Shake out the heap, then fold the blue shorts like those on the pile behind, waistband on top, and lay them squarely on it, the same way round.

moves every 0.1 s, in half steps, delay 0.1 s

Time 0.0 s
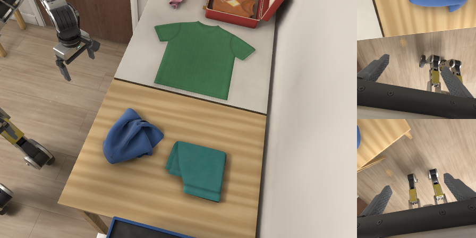C560 R389701327500600500445500416110e333658284 L433705410500600500445500416110e391657469

hold
B500500503
B501500511
B503500522
R501500502 B505500534
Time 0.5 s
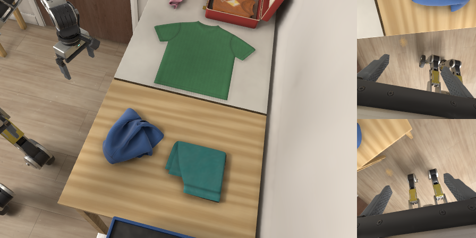C560 R392701330500600500448500415110e337658284 L432705414500600500448500415110e389657471

L501500502 B506500544
L500500503 B507500553
B508501561
R501500502 B509501568
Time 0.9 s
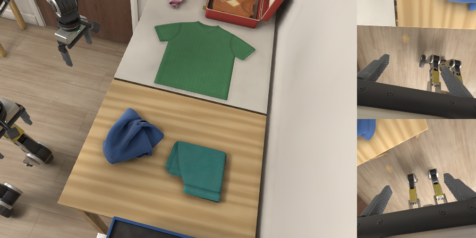C560 R401701343500600500462500408110e354658289 L428705432500600500462500407110e376657482

B509501573
L498500501 B509500576
L498500501 B510500578
B510501578
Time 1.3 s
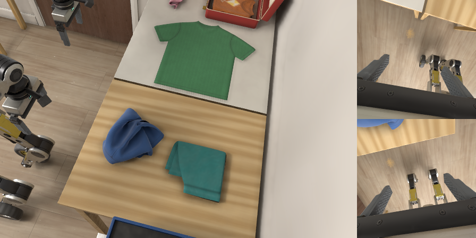C560 R412701364500600500484500401110e378658301 L417705458500600500484500401110e355657494

B510501577
B509501574
B509501569
B508500562
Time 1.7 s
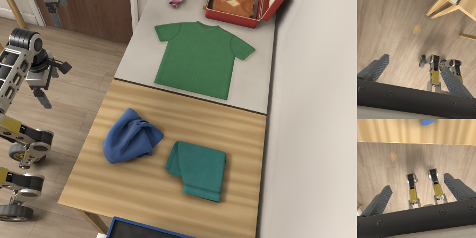C560 R417701387500600500507500400110e398658318 L401705479500600500507500400110e332657501

B507500554
B506500545
L502500499 B505500536
B503500525
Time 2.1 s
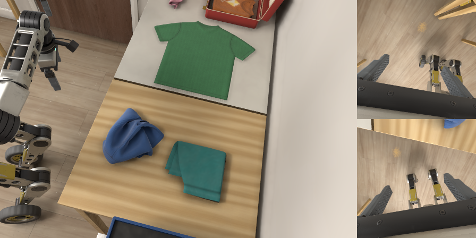C560 R417701401500600500521500402110e409658331 L389705491500600500521500402110e318657502

R500500497 B502500514
L502498499 B503500504
L502500499 B513500500
B527500499
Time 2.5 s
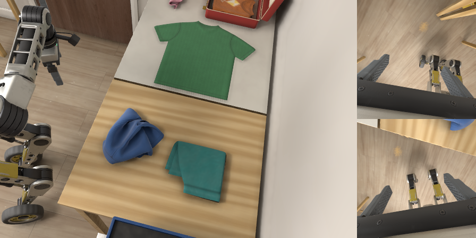C560 R419700404500600500523500403110e412658333 L388705492500600500523500403110e318657502

B541500500
B552500500
B558500500
B558500500
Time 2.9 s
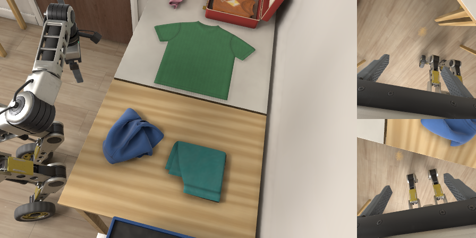C560 R440701409500600500523500403110e432658338 L409705497500600500523500403110e338657507

B554500500
B546500500
B534500500
B520500500
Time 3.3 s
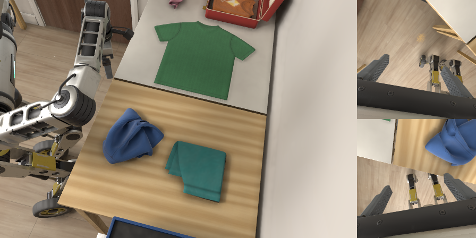C560 R460701413500600500523500403110e452658343 L430705502500600500523500403110e358657512

B507500498
R496498498 B502500488
B504500474
L503500498 B508500459
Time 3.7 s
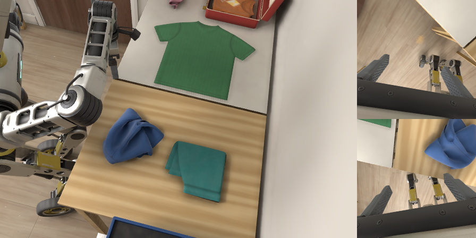C560 R463701410500600500519500402110e453658340 L436705500500600500519500402110e365657512

B512500447
R500500497 L502500499 B515499437
L502500499 B516499431
B516499429
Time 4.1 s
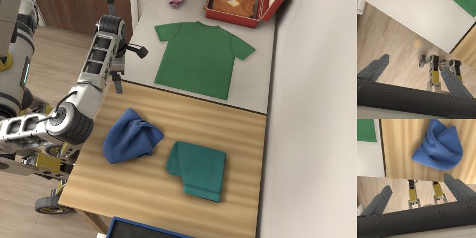C560 R471701392500600500501500400110e448658325 L461705485500600500501500400110e394656511

B515499430
B514499435
B512499444
B510500455
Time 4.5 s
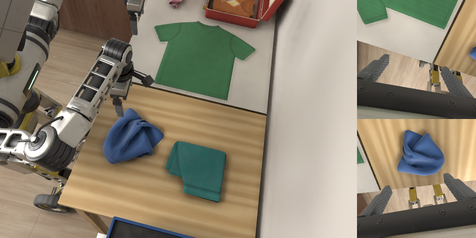C560 R475701372500600500481500402110e440658310 L484705465500600500482500402110e423656503

B507500469
R500500503 L500500503 B504500484
L498500504
R500500503
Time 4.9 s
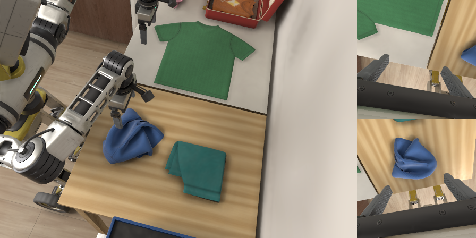C560 R476701365500600500475500403110e437658306 L490705458500600500476500403110e432656500

hold
hold
hold
R500496500 L500496500
R500486500e500486500 L500486500e500486500
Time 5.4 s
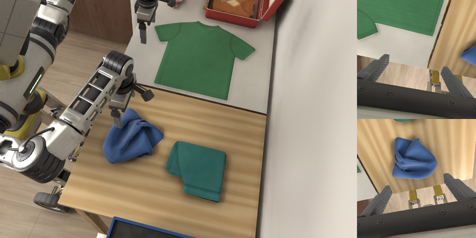C560 R476701366500600500476500403110e437658306 L490705459500600500476500403110e431657500

R500470500e500470500 L500470500e500470500
R500458500e500460500 L500458500e500458500
R500450500e498454501 L500450500e499454498
R500450500e498454501 L500450500e499454498
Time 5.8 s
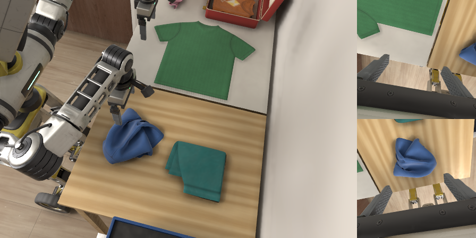C560 R476693366500600500476500403110e437650307 L490698459500600500476500403110e431648500

R500454500e498456501 L500454500e500456500
R500458500e500458500 L500458500e500458500
R500460500e500460500 L500460500e500460500
R500462500e500462500 L500462500e500460500
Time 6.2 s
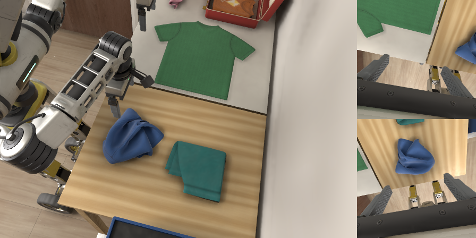C560 R476683366500600500476500403110e437640307 L490688459500600500476500403110e431639500

R500462500e500462500 L500462500e500462500
R500462500e500462500 L500462500e500462500
R500462500e500462500 L500462500e500462500
R500462500e500462500 L500462500e500462500
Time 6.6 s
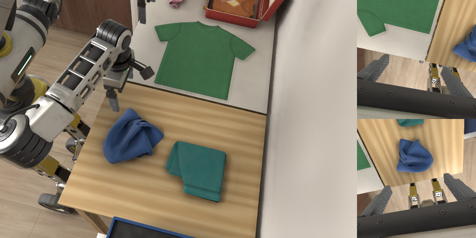C560 R476675366500600500476500403110e437632307 L490679459500600500476500403110e431631500

R500466500e502464499 L500466500e501464502
R500474500e502466496 L500474500e502466503
hold
hold
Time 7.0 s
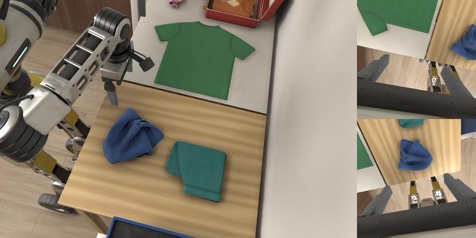C560 R476668366500600500476500403110e437625306 L490672459500600500476500403110e431624500

hold
hold
hold
R484526485500486500500
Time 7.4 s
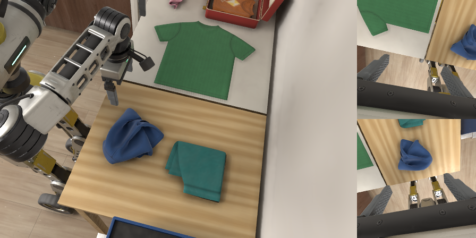C560 R476669366500600500476500403110e437626306 L490673459500600500476500403110e431624500

R469554468500474500500
R462566458500470500500
R462566461500468500500
R463566463500468500500
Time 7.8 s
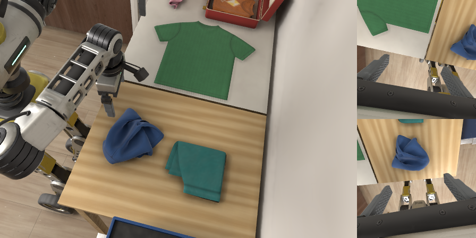C560 R470680359500600500494500400110e435633295 L490673459500600500476500403110e431624500

R463564463500468500500e479532451 L500500500
R462564461500468500500e477530455
R462564461498468501500
R463566463498470501500
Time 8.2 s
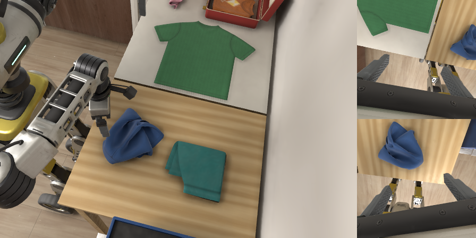C560 R461694351501600500519500402110e430640284 L490673459500600500476500403110e431624500

R463566463500470500500
R463564460500468500500
R465564461501468502500
R463564463501470502500
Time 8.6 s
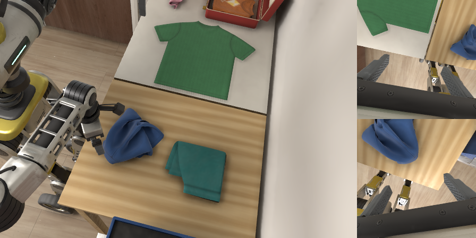C560 R453709342500600500541500409110e423649276 L490673459500600500476500403110e431624500

R463564463500470500500e462528468
R463564463499468498500
R464560464498470501500
R476538478498482501500
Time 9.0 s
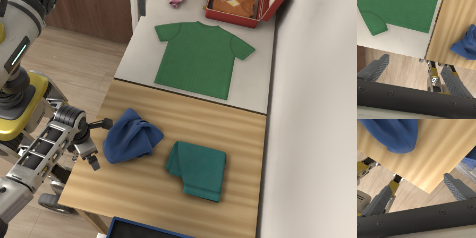C560 R445723334500600500562500421110e415656269 L490673459500600500476500403110e431624500

hold
hold
hold
hold
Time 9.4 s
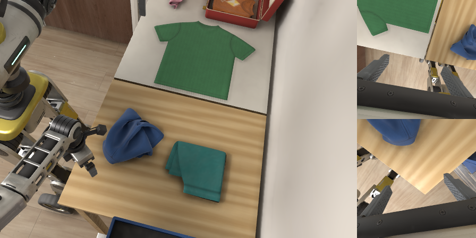C560 R443726333500600500566500425110e414657268 L490673459500600500476500403110e431624500

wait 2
L504496495498500497500
L509492486495500494500
L515486477492502489500
L520478466487502482500
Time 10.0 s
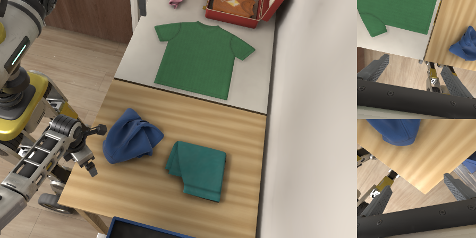C560 R443726333500600500566500424110e414657268 L491672457503600498476499403110e431624500

L524470458482502476500
L528458453477500472500
L529450462470492470500
L525456490470482475500
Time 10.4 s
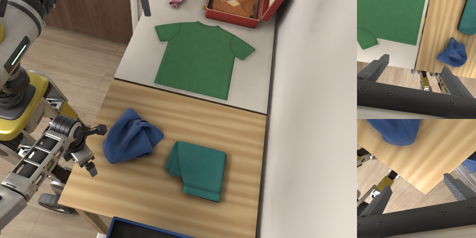C560 R443726333500600500566500424110e414657268 L497664447522596483474489404110e429625502

R500500500 L516474525473474487500
L512490543475472496500
L510500545474470499500e480554527
L511504542472468503500e483558525
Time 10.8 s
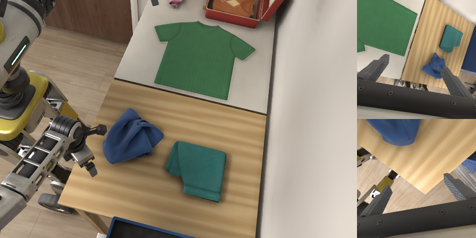C560 R443726333500600500566500425110e414657268 L500659453535589470491471405110e425637508

L511508536471468504500e491566521
L513514528467472506500e497570517
L515516514466474507500e505576511
L518518501464476509500e520580500
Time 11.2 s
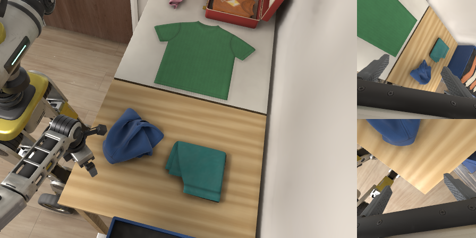C560 R443726333500600500566500425110e414657268 L503661460540581458514449415110e424652512

L522520486465480510500e529580496
L526518471467484512500e541574485
L526510451467488512500e553568474
L526506434468492513500e557564466
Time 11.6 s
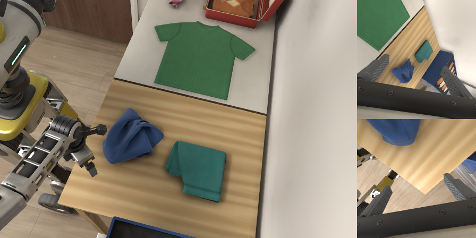C560 R443726333500600500566500424110e414657268 L508665455541572443530431434110e433669509

L526502420472496516500e567550456
L521504406480502520500e577536446
L516514392490508524500
L514536383501514522500
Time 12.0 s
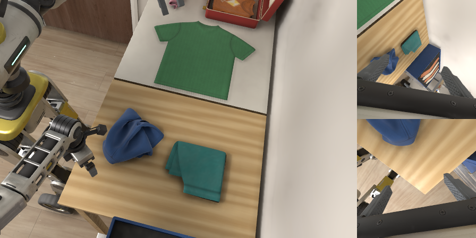C560 R443726333500600500566500424110e414657268 L513666437532565431541425448110e449678497

L515560381509520513500e565512433
L513574382515524507500e556502437
L508576385518524504500e550500436
L499576390520526500500e546498434
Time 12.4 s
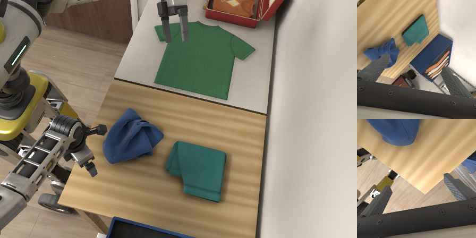C560 R443726333500600500566500424110e414657268 L516679411514574434539435435110e463679482

L492574394522526496500e542494435
L488570402525524494500e539486435
L484566410526524491500e535482435
L482562421526524488500e529482437
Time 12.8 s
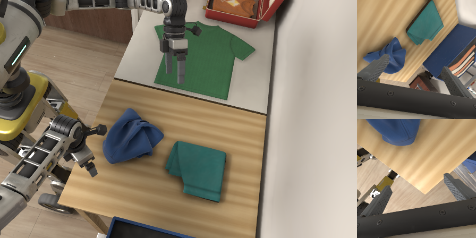C560 R443726333500600500566500424110e414657268 L514695388504585447524447418110e471676468

L482560434526524488500e526480437
L483554443528524487500e521478440
L486550451527522486500e518476443
L491544460525520484500e512476452
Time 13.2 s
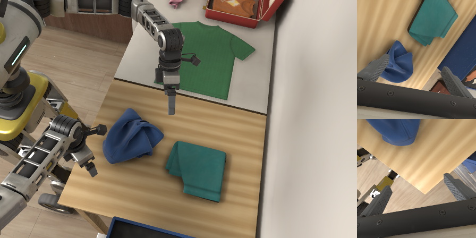C560 R443726333500600500566500424110e414657268 L510708374504593465503465407110e476672454

L493538470523518484500e510478453
L497534475523516484500e507478458
L499528481521514485500e505478462
L502522486518512484500e504478465
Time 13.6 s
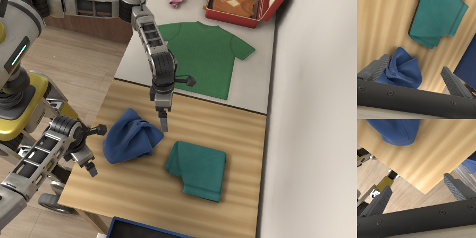C560 R443726333500600500566500425110e414657268 L509716367512597481487482402110e478667444

L503520490515512487500e503480470
L504516492513510488500e501486477
L504510495511508492500e501488477
L502508496510506493500e500490483
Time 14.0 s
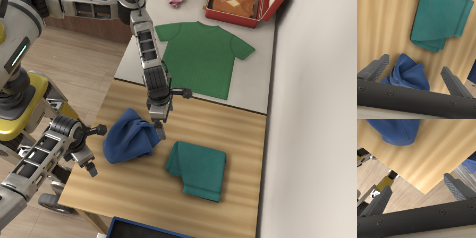C560 R443726333500600500566500425110e414657268 L510720365521597491478495402110e478663439

L503504498505504494500
L502502499503502498500
hold
L500500500500500500500
